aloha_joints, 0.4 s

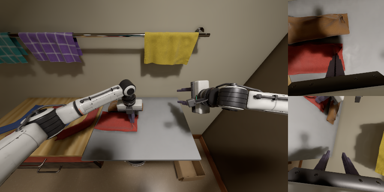R joints 98 63 -108 127 40 -52 -14, 547 -199 947, 74 20 -64, 64 6 76, 50. L joints 65 18 -72 80 65 -94 58, 501 75 782, 0 0 -100, 1 -100 0, 2. Torso joints 327. Base. Head 0 42. Camera 154 0 1303, 74 0 -67, 0 -100 0
[1.126, 0.314, -1.265, 1.398, 1.126, -1.640, 1.014, 0.02, 1.716, 1.093, -1.878, 2.216, 0.696, -0.909, -0.247, 0.39, 0.327, 0.000, 0.000, 0.000, 0.002, 0.733]

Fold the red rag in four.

[1.150, 0.311, -1.250, 1.401, 1.149, -1.677, 1.015, 0.00, 1.716, 1.093, -1.878, 2.216, 0.695, -0.909, -0.246, 0.39, 0.327, 0.000, 0.000, 0.000, 0.001, 0.733]
